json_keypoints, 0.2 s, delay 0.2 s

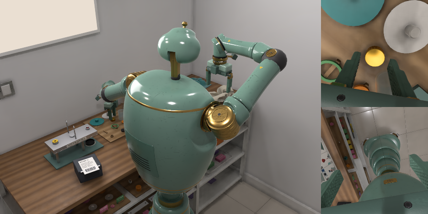R 347 26 445, 0 0 -100, 0 -100 0, 110. L 190 749 43, 0 0 -100, 87 50 0, 45. Base. Camera -783 -835 1113, 58 66 -48, 74 -67 -3
{"right": {"points": [347.2, 26.2, 565.3, 347.0, 91.2, 445.3, 347.0, -38.8, 445.3]}, "left": {"points": [190.0, 749.0, 162.6, 218.2, 765.1, 42.5, 161.4, 732.3, 42.7]}, "base": [0.0, 0.0, 0.000]}

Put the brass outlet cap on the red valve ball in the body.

{"right": {"points": [347.4, 26.1, 565.3, 347.2, 91.1, 445.4, 347.2, -38.9, 445.3]}, "left": {"points": [190.0, 749.0, 144.2, 218.2, 765.3, 24.2, 161.4, 732.6, 24.3]}}
